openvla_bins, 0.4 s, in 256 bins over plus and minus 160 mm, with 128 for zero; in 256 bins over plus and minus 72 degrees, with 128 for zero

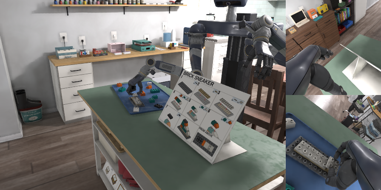R -53 2 1473, -2 94 34, -93 11 -34, 15, tips 17 26 107, 18 68 107, 7 44 64, -10 42 57, -22 41 51. L 451 -98 950, -36 89 27, -8 -32 95, 96, tips 15 12 123, 21 -106 124, 4 -106 125, -13 -107 122, -28 -104 102. Base. Camera 569, -1 -93 -36

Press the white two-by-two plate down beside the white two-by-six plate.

125 131 136 129 133 128 0 128 128 128 128 128 128 128 129 127 128 129 127 128 128 128 128 128 128 128 128 128 255 128 128 128 128 128 128 128 128 128 128 128 128 128 128 128 128 128 128
